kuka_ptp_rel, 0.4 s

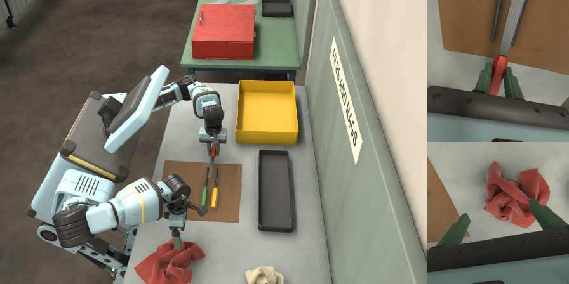R joints 12 129 35 115 126 -81 41, 435 -314 128, 0 0 -100, 0 -100 0, 110. L joints 133 35 -83 103 100 -101 -22, 502 148 69, -1 1 -100, -100 1 1, 23. Torso joints 295. Base. Camera 650 -1172 1276, -8 75 -65, 100 9 -3

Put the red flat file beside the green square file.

L: PTP_REL {A1 0.67, A2 -9.91, A3 -0.93, A4 -5.00, A5 0.21, A6 1.24, A7 5.37}
L: GRIP(16.8)
